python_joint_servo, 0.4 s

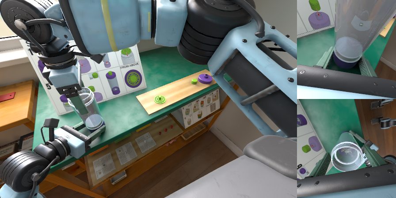R joints 141 0 -97 70 -69 90 159, 521 60 995, 0 1 -100, -100 -1 0, 86. L joints 44 22 -24 125 -139 59 -9, 518 65 856, 61 -68 -40, -75 -67 0, 61. Torso joints 351. Camera 208 -31 1254, 65 -27 -71, -38 -93 0
right.servo_j([2.459, -0.006, -1.698, 1.230, -1.197, 1.564, 2.772])
right.gripper.move(0.086)
left.servo_j([0.774, 0.377, -0.413, 2.178, -2.433, 1.027, -0.156])
left.gripper.move(0.061)
torso.move(0.351)

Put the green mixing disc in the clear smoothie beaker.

right.servo_j([2.527, -0.023, -1.655, 1.161, -1.166, 1.672, 2.647])
right.gripper.move(0.076)
left.servo_j([0.775, 0.378, -0.414, 2.177, -2.432, 1.028, -0.157])
left.gripper.move(0.051)
